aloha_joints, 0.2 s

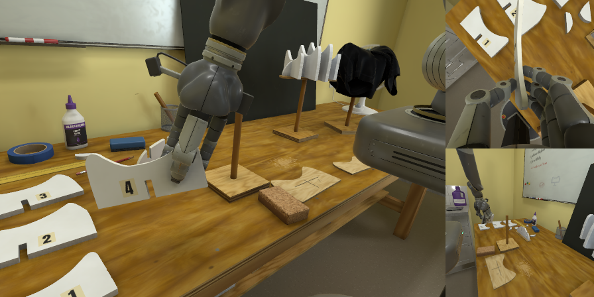R joints -38 18 27 127 -34 24 123, 300 441 161, 17 27 -95, 75 -66 -5, 4, tips 0 -17 175, 30 10 177, 0 10 177, -30 9 178. Torso joints 730. Camera -52 648 359, 71 -59 -37, -62 -78 6
[-0.659, 0.323, 0.469, 2.211, -0.595, 0.411, 2.148, 0.02, 0.000, -0.017, 0.175, 0.030, 0.010, 0.177, 0.000, 0.010, 0.177, -0.030, 0.009, 0.178, 0.730]

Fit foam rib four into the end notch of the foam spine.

[-0.477, 0.343, 0.562, 2.240, -0.318, 0.242, 1.910, 0.00, 0.000, -0.006, 0.170, 0.030, 0.004, 0.175, 0.000, 0.005, 0.175, -0.030, 0.003, 0.175, 0.730]
